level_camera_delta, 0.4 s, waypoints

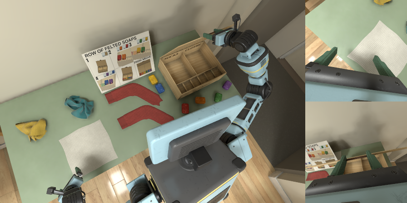R 374 643 592, -37 61 70, 88 0 47, 60. L -336 931 -145, -44 86 26, 51 0 86, 110. Base. Camera 1868, 10 95 30, 99 -10 0

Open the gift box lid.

R471484554510500505497 L500500500 B500500500
